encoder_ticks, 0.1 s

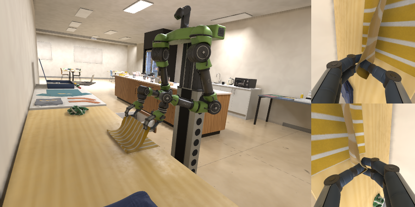R joints -21 -29 133 -4 -94 21, 391 -153 924, 78 0 -62, 62 0 78, 0, tips 0 -5 142, 12 5 145, -12 3 144. L joints -20 -29 133 -4 -94 20, 393 153 925, 78 0 -62, -62 0 -78, 0, tips 0 3 141, 12 -5 144, -12 -6 144. Torso joints 675. Base. Camera 920 1036 1309, -54 -82 -21, -84 54 7
1810,1719,3565,2001,982,2282,0,0,-5,142,12,5,145,-12,3,144,1815,1723,3564,2001,978,2272,0,0,3,141,12,-5,144,-12,-6,144,675,0,0,2048

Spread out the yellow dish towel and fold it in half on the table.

1771,1658,3539,2005,1044,2327,0,0,14,130,12,-12,136,-12,-11,137,1773,1660,3540,2006,1043,2320,0,0,-14,131,12,10,136,-12,8,137,675,0,0,2048
